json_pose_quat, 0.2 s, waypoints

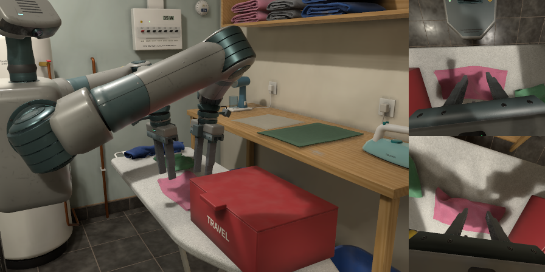R 549 10 947, -12 0 -99, 11 -99 -1, 55. L 441 56 948, 9 -1 -100, -11 99 -2, 55. Base. Camera 37 -1008 1369, 44 86 -25, 89 -46 -2
{"right": {"position": [0.549, 0.010, 0.947], "rotation": [0.003, -0.997, -0.057, 0.060], "gripper": 0.055}, "left": {"position": [0.441, 0.056, 0.948], "rotation": [0.042, -0.057, 0.997, -0.006], "gripper": 0.055}, "base": [0.000, 0.000, 0.000]}

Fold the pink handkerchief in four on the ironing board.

{"right": {"position": [0.550, 0.029, 0.924], "rotation": [0.000, -0.998, -0.011, 0.061]}, "left": {"position": [0.444, 0.039, 0.925], "rotation": [0.043, -0.012, 0.999, 0.000]}}
